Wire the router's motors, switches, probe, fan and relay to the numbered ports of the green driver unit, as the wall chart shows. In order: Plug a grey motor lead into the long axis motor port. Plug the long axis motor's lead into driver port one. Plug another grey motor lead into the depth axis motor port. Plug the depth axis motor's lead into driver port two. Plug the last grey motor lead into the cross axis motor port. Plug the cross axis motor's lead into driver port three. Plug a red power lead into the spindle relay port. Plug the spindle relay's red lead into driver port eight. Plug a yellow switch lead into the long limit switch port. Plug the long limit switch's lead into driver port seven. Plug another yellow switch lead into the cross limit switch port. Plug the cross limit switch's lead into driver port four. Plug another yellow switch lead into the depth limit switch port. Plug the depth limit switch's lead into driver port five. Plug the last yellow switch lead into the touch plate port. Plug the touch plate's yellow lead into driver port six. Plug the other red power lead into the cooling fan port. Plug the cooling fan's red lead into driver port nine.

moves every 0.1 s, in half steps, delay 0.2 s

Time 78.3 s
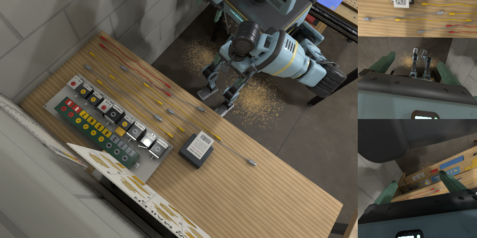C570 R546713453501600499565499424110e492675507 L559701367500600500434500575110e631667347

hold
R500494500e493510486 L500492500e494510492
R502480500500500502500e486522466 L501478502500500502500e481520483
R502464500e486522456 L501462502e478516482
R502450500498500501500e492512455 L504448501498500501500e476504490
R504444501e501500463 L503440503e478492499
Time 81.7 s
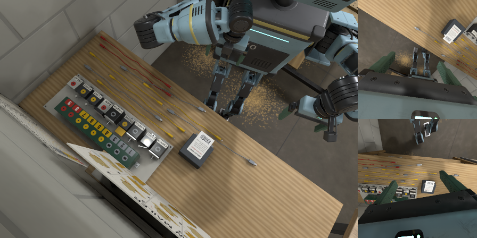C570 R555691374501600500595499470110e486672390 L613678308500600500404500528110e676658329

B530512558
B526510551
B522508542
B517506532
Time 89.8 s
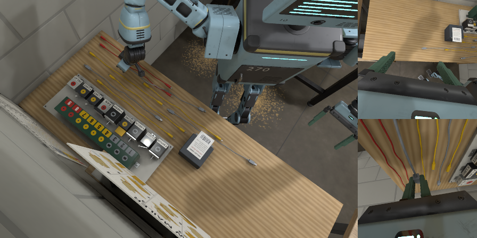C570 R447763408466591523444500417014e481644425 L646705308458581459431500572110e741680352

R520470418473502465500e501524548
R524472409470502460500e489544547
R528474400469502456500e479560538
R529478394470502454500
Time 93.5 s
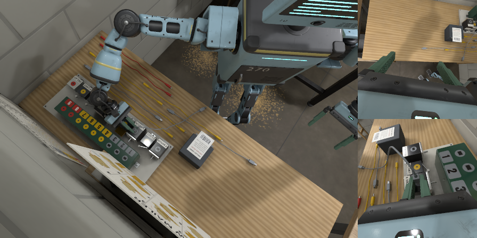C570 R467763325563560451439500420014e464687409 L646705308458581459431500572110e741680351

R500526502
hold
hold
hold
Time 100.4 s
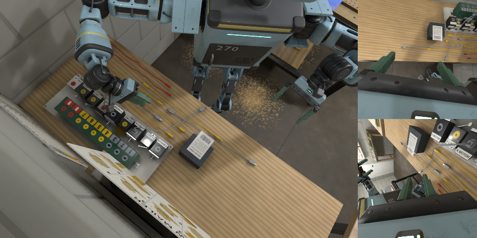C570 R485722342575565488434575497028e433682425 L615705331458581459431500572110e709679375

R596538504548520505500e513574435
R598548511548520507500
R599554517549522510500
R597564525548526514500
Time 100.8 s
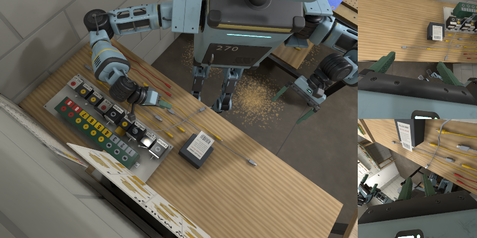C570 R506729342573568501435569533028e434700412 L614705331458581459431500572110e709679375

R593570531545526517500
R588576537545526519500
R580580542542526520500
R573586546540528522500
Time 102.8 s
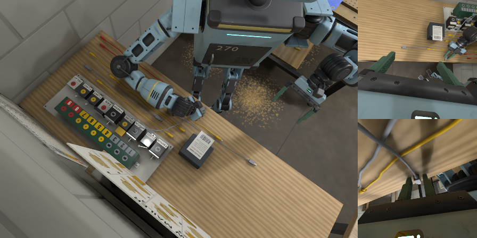C570 R549783361556579526457500590028e455734391 L615705331458581459431500572110e709680375

hold
hold
R500508500
hold
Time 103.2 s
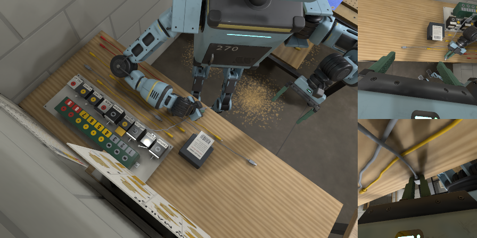C570 R549783361556578526458500591015e455734391 L615705331458581459431500572110e709680375

hold
R500492500
R498472500498498501500
R494436492489492502500
R482414488481484502500
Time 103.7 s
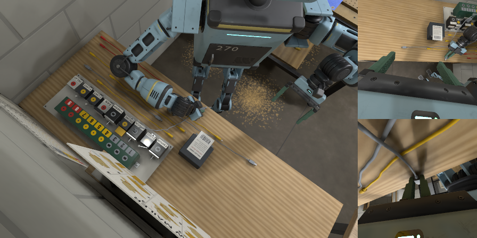C570 R549782361556579526458500591014e455734391 L615705331458581459431500572110e709680375

R465412475474476504500e477446484
R447420463468470505500
R439428455464468504500
R435438452464468504500
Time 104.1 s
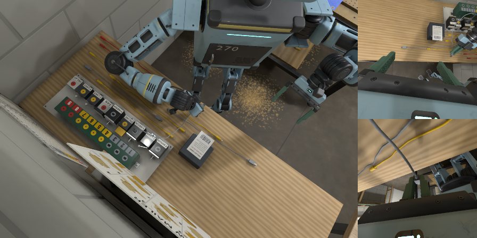C570 R543764357551584520446514583014e451726388 L615705331458581459431500572110e709679375

R434442451462466503500
R432446449460466505500
R434452449460466505500
R434454449460464505500
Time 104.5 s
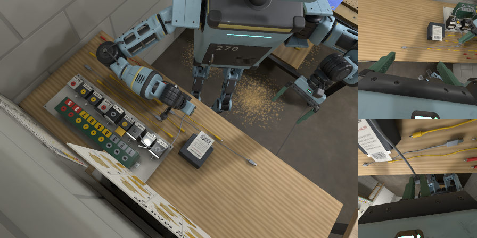C570 R528750346545589507427533559014e445715390 L615705331458581459431500572110e709679375

R434458449460464505500
R432464449460464505500
R431468446460464505500
R431470446458464504500
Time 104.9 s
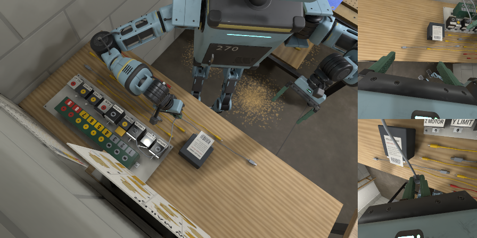C570 R514740335542590491414543526014e440707396 L615705331458581459431500572110e709679375

R431474446458464504500
R431478446458464504500
R429482444460464505500
R427486444460466505500
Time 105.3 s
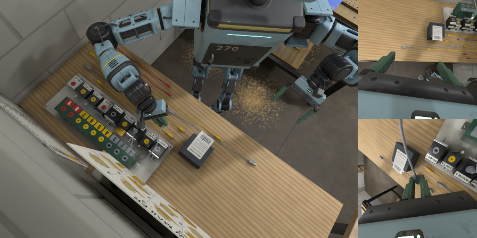C570 R500734325544587476410543492014e437702402 L615705331458581459431500572110e709679375

R427488444460466503500
R427494445460466505500
R425498443462468505500
R425504443464468504500
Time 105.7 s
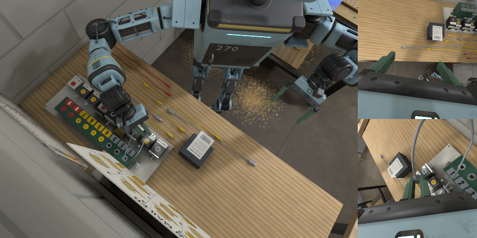C570 R482730311551577462417531453014e436701406 L615705331458581459431500572110e709679375

R425512443464470504500
R429526446466472504500
R446552460470476505500
R465574473476480505500
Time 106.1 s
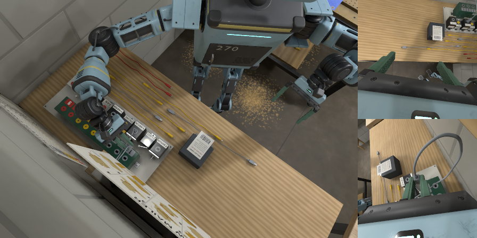C570 R465732298559567454431512429014e438706401 L615705331458581459431500572110e709679375

R483576486487488503500
R495564495
R500544500
R501526502
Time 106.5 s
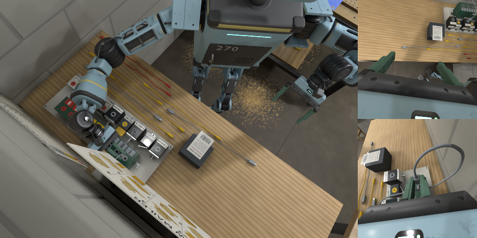C570 R459747293563561453440501420014e443714394 L614705331458581459431500572110e709679375

R500510500
R500504500
hold
hold
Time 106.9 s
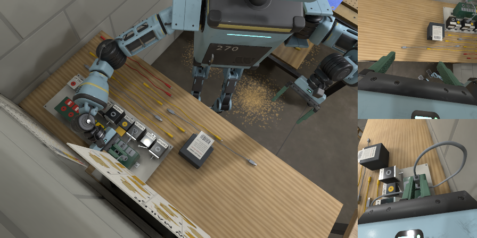C570 R459752293563562453439500420014e444717394 L615705331458581459431500572110e709679375

hold
R501506504
R501512506500502500500
R501514504
R500510500
R500512500
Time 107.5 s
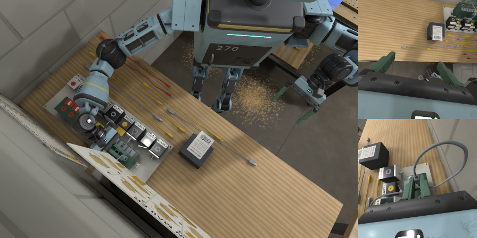C570 R459754294562562452439500421014e444717395 L615705331458581459431500572110e709679375

R500514500
R500514500
R500512500
hold
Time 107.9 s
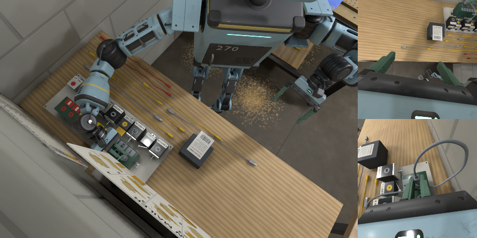C570 R459756294562562452439500421014e444718395 L615705331458581459431500572110e709679375

R500508500
hold
hold
hold
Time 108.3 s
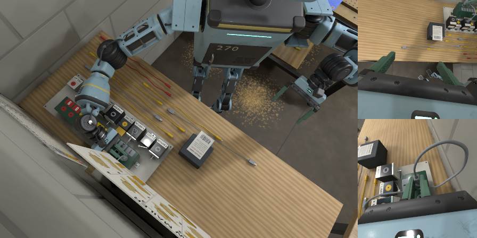C570 R459757294562561452439500421014e444719395 L615705331458581459431500572110e709679375

R500512500
R500520500
R500528500
R500536500501500502500
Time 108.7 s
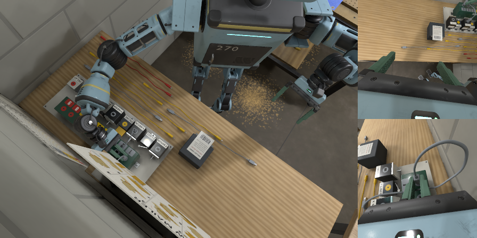C570 R459758294563561452439500421014e445719395 L615705331458581459431500572110e709679375

R500530500
hold
hold
hold
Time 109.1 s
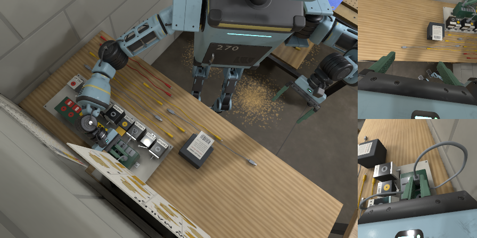C570 R459759294563560451439499421014e445720395 L615705332457581459431500572110e709679375

R500514500
R500504500505500503514
R500500500
hold
